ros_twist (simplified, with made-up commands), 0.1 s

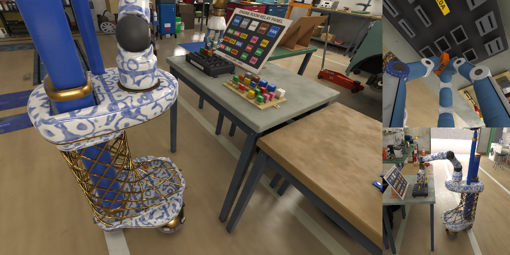R 513 140 969, 0 0 -100, 49 -87 0, 2, tips 0 -17 145, 5 2 146, -5 2 146. Base. Camera -129 -655 1254, 44 64 -63, 85 -52 7

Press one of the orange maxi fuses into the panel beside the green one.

twist: {linear: {x: 0.003, y: 0.078, z: 0.006}, angular: {x: 0.01, y: 0.02, z: 0.56}}
gripper: {position: 0.031}
thumb: {thumb_x: 0.000, thumb_y: 0.000, thumb_z: 0.000}
index: {index_x: 0.000, index_y: 0.000, index_z: 0.000}
middle: {middle_x: 0.000, middle_y: 0.000, middle_z: 0.000}
cmd_vel: {linear: {x: 0.000, y: 0.000}, angular: {z: 0.00}}
